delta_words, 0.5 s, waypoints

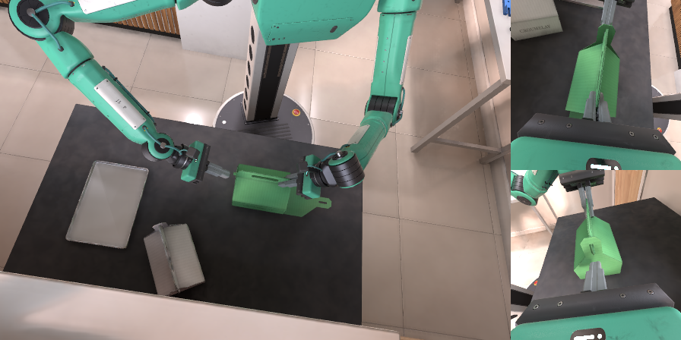R -12 849 323, 85 51 -13, -16 0 -99, 0. L 161 834 297, -61 79 9, 15 0 99, 2. Base. Camera 961, 9 93 37, 100 -9 0

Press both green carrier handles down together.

R right 22 up 88 near 2 tipaway 2 tipleft 12 open 31 L left 1 down 1 away 1 tipaway 0 close 2 B499501500
